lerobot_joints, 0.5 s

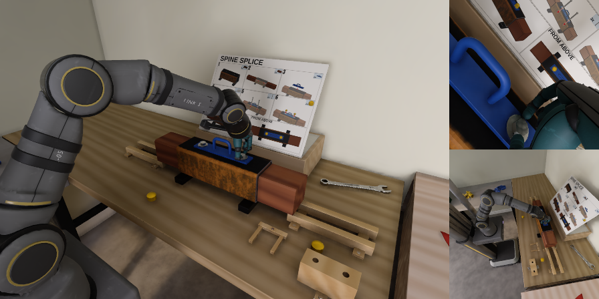R joints -3 29 -21 88 34 34 -39, 596 -79 952, -3 -1 -100, 100 6 -3, 14, tips 13 21 91, 15 56 92, 6 38 53. Torso joints 510. Base. Camera 17 -418 1348, 72 50 -48, 57 -82 -2
{"j1.pos": -3.3, "j2.pos": 29.3, "j3.pos": -20.8, "j4.pos": 87.5, "j5.pos": 34.3, "j6.pos": 34.3, "j7.pos": -39.2, "grip.pos": 17, "thumb_x.pos": 13.0, "thumb_y.pos": 20.8, "thumb_z.pos": 90.5, "index_x.pos": 14.9, "index_y.pos": 56.2, "index_z.pos": 91.7, "middle_x.pos": 5.6, "middle_y.pos": 37.7, "middle_z.pos": 52.7, "t1.pos": 509.9, "forward.pos": 0.0, "left.pos": 0.0, "turn_left.pos": 0.0}

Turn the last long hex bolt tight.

{"j1.pos": 19.0, "j2.pos": 53.9, "j3.pos": -1.0, "j4.pos": 45.8, "j5.pos": 38.5, "j6.pos": 81.4, "j7.pos": -94.3, "grip.pos": 16, "thumb_x.pos": 13.5, "thumb_y.pos": 21.4, "thumb_z.pos": 90.0, "index_x.pos": 13.9, "index_y.pos": 57.6, "index_z.pos": 91.7, "middle_x.pos": 5.6, "middle_y.pos": 37.1, "middle_z.pos": 60.4, "t1.pos": 509.9, "forward.pos": 0.0, "left.pos": 0.0, "turn_left.pos": 0.0}
